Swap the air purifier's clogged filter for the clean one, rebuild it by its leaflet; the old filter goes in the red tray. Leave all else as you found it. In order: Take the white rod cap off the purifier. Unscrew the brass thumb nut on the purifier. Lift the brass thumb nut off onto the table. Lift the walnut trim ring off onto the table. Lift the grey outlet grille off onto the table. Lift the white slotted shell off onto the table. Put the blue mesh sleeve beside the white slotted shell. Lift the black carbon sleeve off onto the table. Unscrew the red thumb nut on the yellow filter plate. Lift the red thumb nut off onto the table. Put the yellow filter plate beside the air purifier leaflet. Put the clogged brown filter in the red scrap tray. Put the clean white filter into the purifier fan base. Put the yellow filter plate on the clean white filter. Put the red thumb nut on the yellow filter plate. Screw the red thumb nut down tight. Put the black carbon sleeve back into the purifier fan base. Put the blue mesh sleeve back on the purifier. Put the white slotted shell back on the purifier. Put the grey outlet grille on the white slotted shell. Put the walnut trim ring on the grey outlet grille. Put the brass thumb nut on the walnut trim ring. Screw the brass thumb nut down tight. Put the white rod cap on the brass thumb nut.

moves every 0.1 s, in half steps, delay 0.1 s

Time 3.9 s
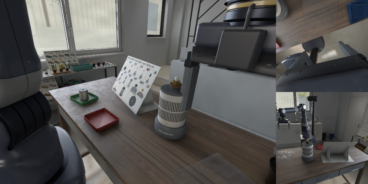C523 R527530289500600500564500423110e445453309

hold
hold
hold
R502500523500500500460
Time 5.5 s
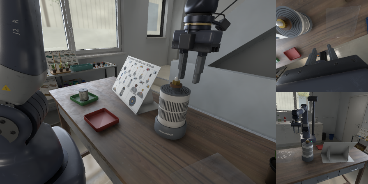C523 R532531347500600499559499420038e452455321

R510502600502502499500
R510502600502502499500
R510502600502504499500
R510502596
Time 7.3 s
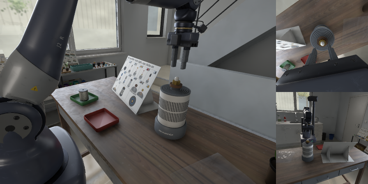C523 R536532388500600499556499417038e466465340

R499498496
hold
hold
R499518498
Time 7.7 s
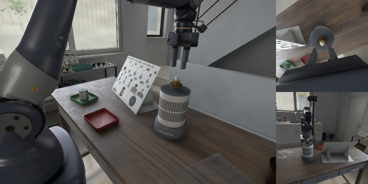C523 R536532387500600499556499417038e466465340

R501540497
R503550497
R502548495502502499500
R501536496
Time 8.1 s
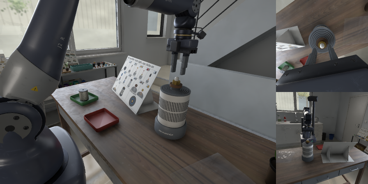C523 R537539387500600499556499417038e467465341

R499522498
R497510499
R497500499500500500500
hold
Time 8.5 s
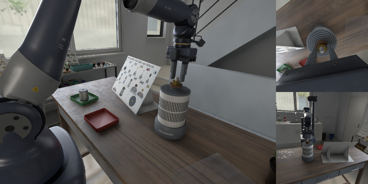C523 R537545387500600500556500417038e468466341

R499498498
R499500498500500500462
hold
R499498498
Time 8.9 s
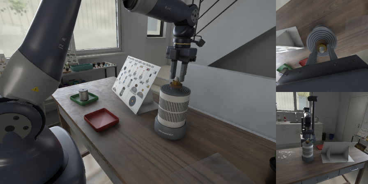C523 R537545387500600500556500417032e468466341

hold
hold
hold
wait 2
R499490498
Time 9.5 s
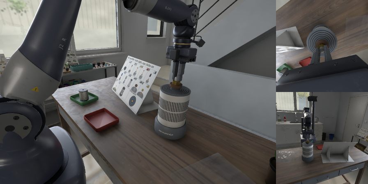C523 R537545387500600500556500417016e468466341

R499482498
R499474496
R494476496
R479478495
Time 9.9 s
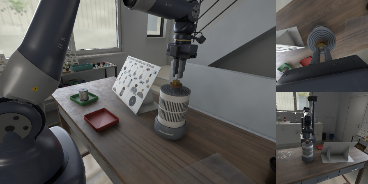C523 R537541387500600500556500417016e468466341

R457486492
R430510487
R414536484
R414558484
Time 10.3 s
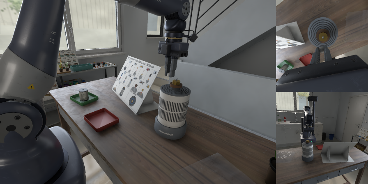C523 R526542385501600500556500417016e461461337

R423572485
R434586487
R445594490
R458598494
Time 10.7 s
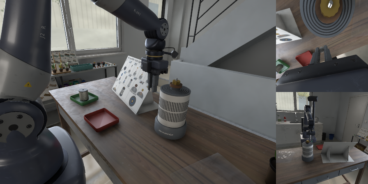C523 R510559382500600500555499417016e453458335

R466600495
R473604497
R480606503
R491606510
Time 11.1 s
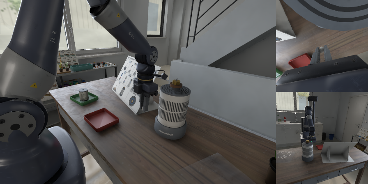C523 R503581382500600499555499417016e457461341

R498604513
R501592510
R502574506
R501550502
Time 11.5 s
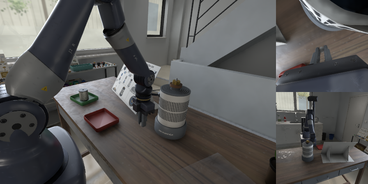C523 R502603384500600499555499417016e468471352

R500528500
R499512498
hold
hold
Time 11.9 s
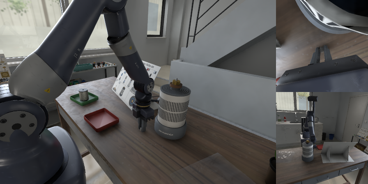C523 R502609384500600500555500417016e472476356

hold
R499498498500500500522
hold
hold
hold
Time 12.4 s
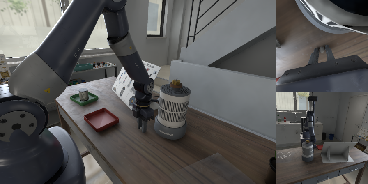C523 R502609384500600500555500417035e472476356

hold
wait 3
R499476498
R499452498500500500511
R499426496500502500500
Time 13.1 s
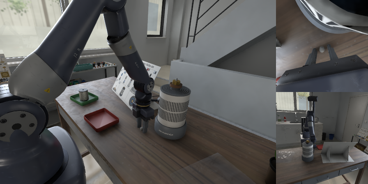C523 R502607384500600499555499417038e471475355

R496408495500506500500
R497400491500508500500
R499400490500510500500
R511400490500512500500
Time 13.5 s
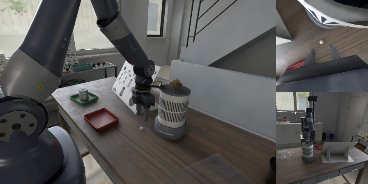C523 R502589384500600500552500415049e462465346

R522398490500510500500
R533402491501510502500
R541408490501510502500
R550412491498510501500
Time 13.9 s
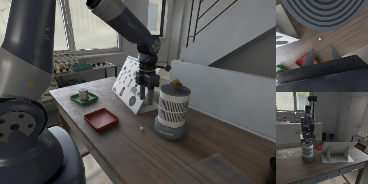C523 R506567382500600500545500411049e454458336

R557414495498510501500
R567424504500510500500
R577436513500510500500
R581452520500510500500
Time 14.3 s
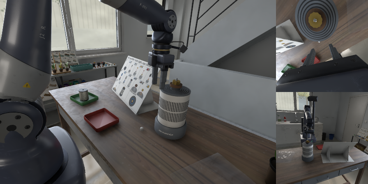C523 R518548381500600500539500408049e455458334

R576470524500510500500
R560482521
R539490514499502498500
R517496507
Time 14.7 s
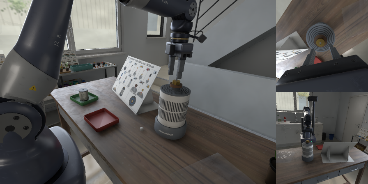C523 R535540386499600500533500405049e467465340

R504498501
hold
hold
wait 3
R499514498
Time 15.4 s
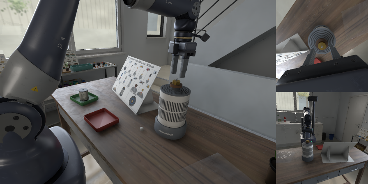C523 R537540387500600500532500405049e467465340

R499528498
R497532499
R497528499
R499520498
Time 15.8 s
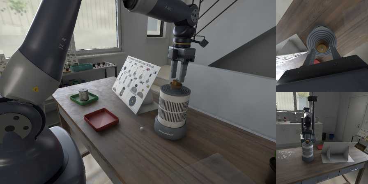C523 R537546387500600500532500405049e468466341

R499514498
hold
hold
R499500498500500500460
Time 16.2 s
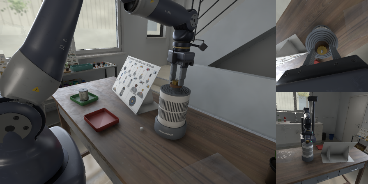C523 R537549387500600500532500405049e469466341

R499500498500500500460
R499498498500500500460
R499498498500500500465
R499498498
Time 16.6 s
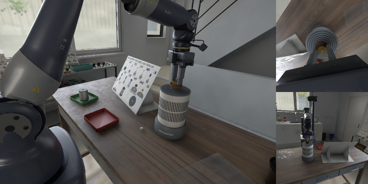C523 R537549387500600500532500405031e469467341

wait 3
R499498498500456500500
R499498498500412500500
R499498498501396502500
R499498498501396502500
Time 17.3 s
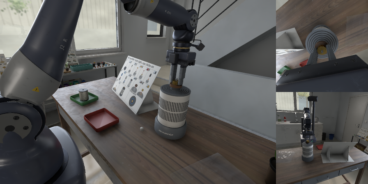C523 R537549387500600500560499420031e469467342

R499498498501398502500
R499498498501396502500
R499498498501394502500
R501498497501396502500
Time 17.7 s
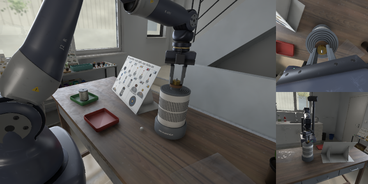C523 R537549387500600500599500487031e469467342

R501498497501396502500
R501498497500398500500
R501498497500396500500
R501498497500396500500
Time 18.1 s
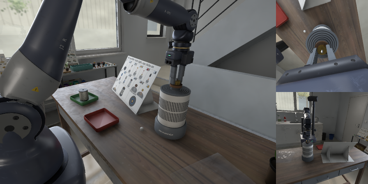C523 R536549387500600500580500560031e469466341

R501498497500396500500
R503498497500394500500
R504498499500396500500
R504498499500402500500
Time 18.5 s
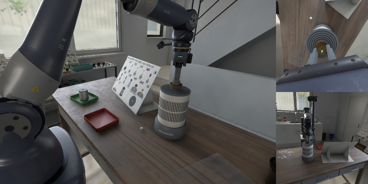C523 R536549387500600500514500599031e468466341

R502498499500440500500
R502498499500478500500
hold
hold
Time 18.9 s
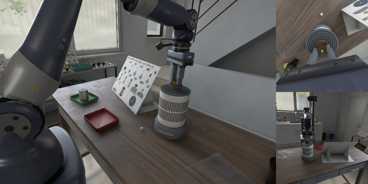C523 R536549387500600500467500595031e469466341

R502498499500500500513
hold
hold
hold
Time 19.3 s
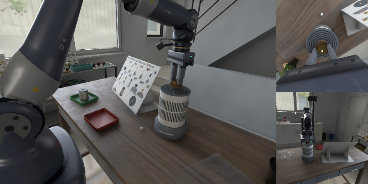C523 R537549387500600500467500594041e469467341

R499498498500510500500
R499498498500550500500
R499500498499594498500
R499500498499614498500
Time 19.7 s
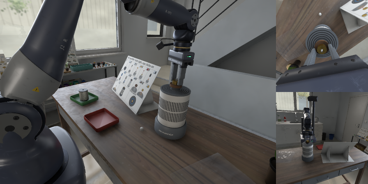C523 R537548387500600500482500598044e469467341

R497498499501616497500
R499498498502618499500
R499498498500618500500
R499498498500616500500
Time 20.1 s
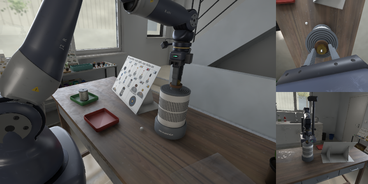C523 R537549387500600500564499577044e469466341

R497498499500616500500
R497498499500618500500
R499500498499618498500
R499500498499616498500
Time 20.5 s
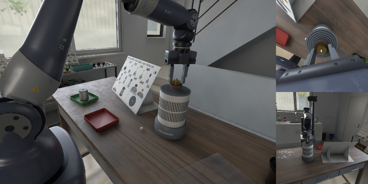C523 R537548387500600500600500499044e469466341

R499498498500618500500
R499498498500618500500
R499498498500618500500
R497498499500618500500
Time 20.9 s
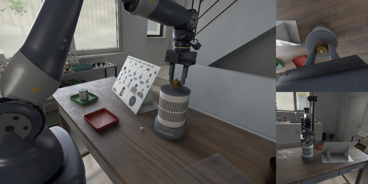C523 R537548387500600500563500422044e469467341

R499500498499618498500
R499500498499618498500
R497498499502616499500
R497498499502618499500
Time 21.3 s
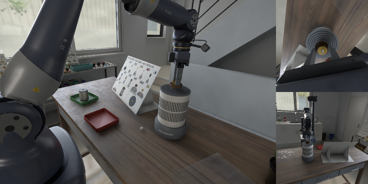C523 R537549387500600499479499402044e469467342

R499498496499616498500
R499500498499618498500
R499498498500618500500
R499498498500618500500
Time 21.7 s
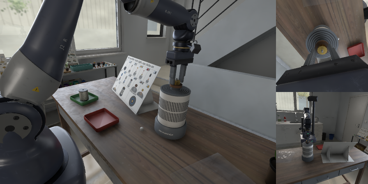C523 R537549387500600500411500454044e469467341

R499498498499618498500
R497500499499618498500
R497498499502608499500
R499498498502568499500
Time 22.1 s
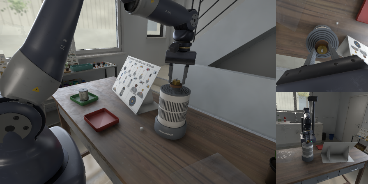C523 R537549387500600500408500540044e469467342

R499498498500526500460
R499500498500504500460
R499500498500498500460
R499498498500498500465
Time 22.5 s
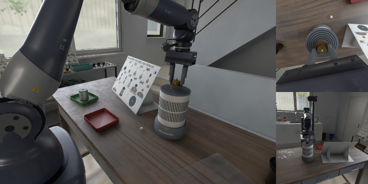C523 R537549387500600500425499566035e469467341

hold
hold
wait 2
R499498498500452500500
R499498498500402500500
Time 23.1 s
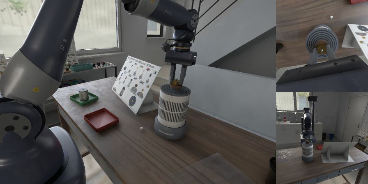C523 R537549387499600500424499566030e469467341

R499498498500384500500
R499498498500382500500
R501498497500382500500
R501498497501382502500
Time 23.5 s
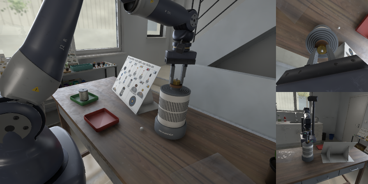C523 R537549387500600500400500492030e469467341

R501498497501382502500
R501498497500382500500
R501498497500382500500
R502498499500380500500
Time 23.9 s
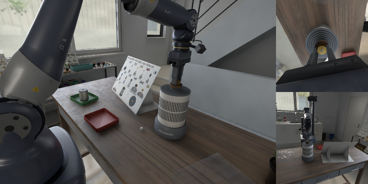C523 R536549387500600500443500418030e469466341

R502498499500382500500
R502498499501382502500
R502498499501384502500
R502498499500382500500
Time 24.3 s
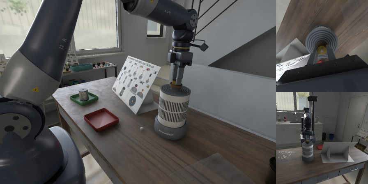C523 R536549387500600500528500404030e469466341

R502498499500384500500
R502498499500382500500
R502498499501380502500
R502498499501382502500
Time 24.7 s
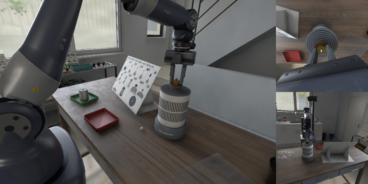C523 R537548387500600499592499461030e469466341

R500498500501382502500
R500498500501384502500
R500498500501384502500
R500498500501384502500
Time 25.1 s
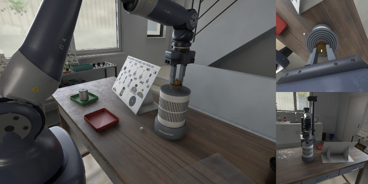C523 R537548387501600500588500547030e468466341

R500498500501382502500
R500498500501382502500
R500498500500382500500
R500498500500390500500
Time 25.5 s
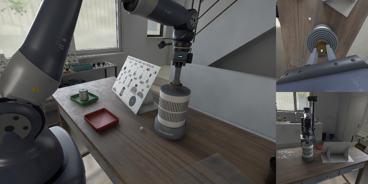C523 R537548387500600500520500598030e469466341

R500498500500432500500
R499498498500476500500
hold
R499498498500500500500
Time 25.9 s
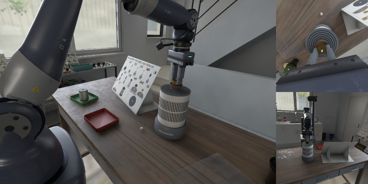C523 R537548387500600500468500595030e469466341

R499498498500500500513
hold
hold
hold
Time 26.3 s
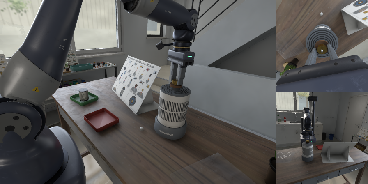C523 R537548387500600500468500595043e469466341

R499498498500508500500
R499498498500548500500
R499500498500594500500
R499500498500614500500
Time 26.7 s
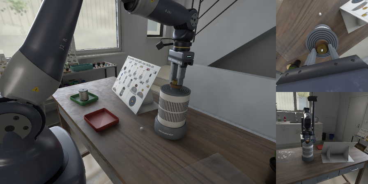C523 R537548387500600500492500600043e469466341

R499498498500616500500
R497498499499616498500
R497498499499618498500
R499498498500616500500
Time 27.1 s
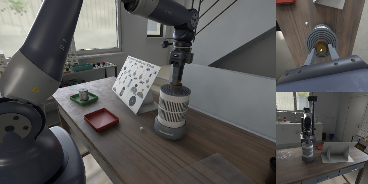C523 R537548387500600500564500577043e469466341

R499498498500616500500
R499500498500618500500
R497500499499618498500
R499498498499618498500
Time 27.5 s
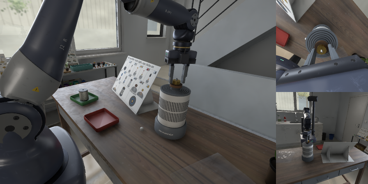C523 R537548387500600500600500499043e469467341

R499498498500616500500
R499498498500618500500
R499500498500618500500
R497500499499618498500
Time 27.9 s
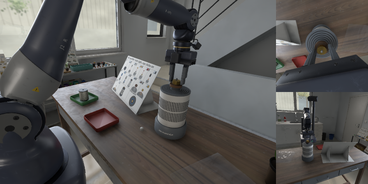C523 R537548387500600500563500422043e469467341

R497500499499618498500
R497498499501616497500
R499498498502618499500
R499498498500620500500
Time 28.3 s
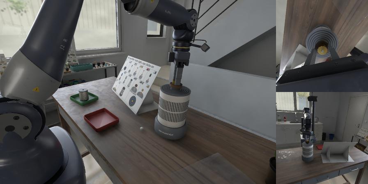C523 R537548387500600499480500402043e469467342

R499498498500616500500
R499498498499618498500
R499498496499618498500
R499500498500618500500
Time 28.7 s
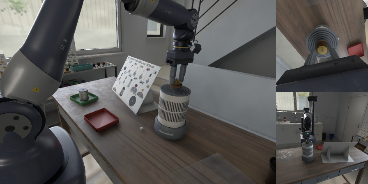C523 R537548387500600500411500454043e469467341

R499500498502616499500
R499498498499616498500
R497498499499610498500
R497498499500570500500
